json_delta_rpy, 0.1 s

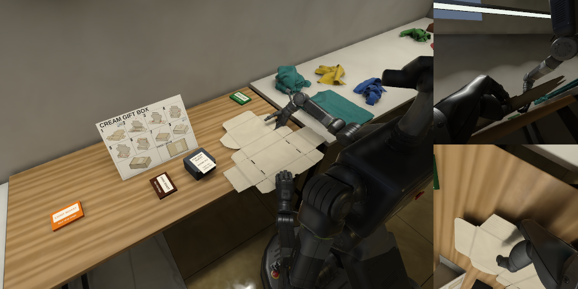R 624 -123 53, 28 93 -23, 9 -27 -96, 38, tips 15 21 124, 21 73 125, 4 74 125, -12 73 122, -27 75 109. L 296 22 37, 72 -66 -21, -23 6 -97, 0, tips 15 -38 124, 20 -51 124, 4 -52 124, -12 -50 122, -27 -51 110. Base. Camera -121 620 943, 61 -34 -72, -52 -85 -4

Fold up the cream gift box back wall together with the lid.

{"right": {"position": {"x": 1.6, "y": 0.6, "z": 1.3}, "rotation": {"roll": -0.5, "pitch": -2.1, "yaw": 0.8}, "grip": 0.38, "middle": {"middle_x": -0.2, "middle_y": -1.7, "middle_z": -0.1}}, "left": {"position": {"x": 3.0, "y": -0.2, "z": -11.3}, "rotation": {"roll": 0.7, "pitch": -1.5, "yaw": 0.2}}}
